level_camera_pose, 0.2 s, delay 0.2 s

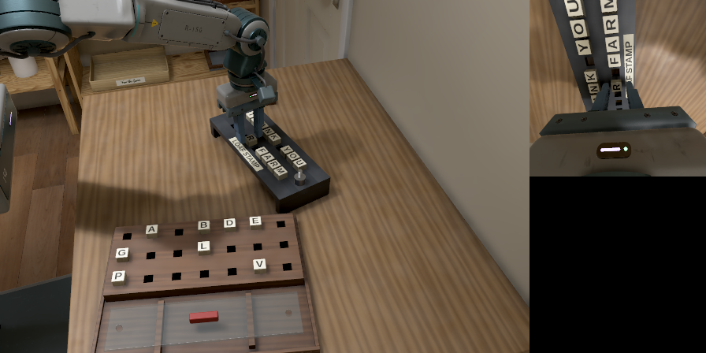R -47 623 807, 0 100 0, -86 0 -51, 30. Camera 697, -2 68 73, 100 2 0
R488656452500600500414500449030

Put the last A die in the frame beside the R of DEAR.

R473653431500600500437500422030
